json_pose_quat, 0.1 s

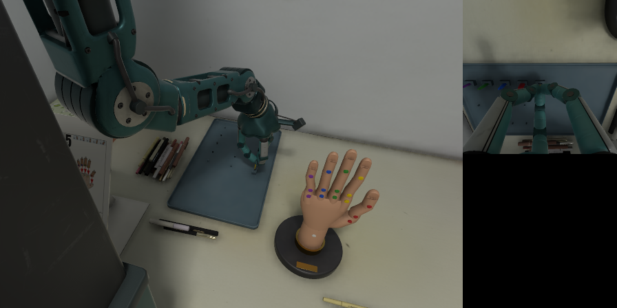R 376 -143 55, 0 -7 -100, -87 50 -4, 0, tips 0 -6 152, 8 4 152, -7 4 153. Base. Camera -163 -214 553, 72 19 -67, 28 -96 3
{"arm": {"position": [0.376, -0.143, 0.055], "rotation": [0.015, 0.501, -0.865, 0.029], "gripper": 0.000, "thumb": [0.000, -0.006, 0.152], "index": [0.008, 0.004, 0.152], "middle": [-0.007, 0.004, 0.153]}, "base": [0.000, 0.000, 0.000]}

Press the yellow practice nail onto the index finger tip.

{"arm": {"position": [0.376, -0.143, 0.058], "thumb": [0.000, 0.001, 0.148], "index": [-0.003, -0.002, 0.146], "middle": [0.005, -0.003, 0.145]}}
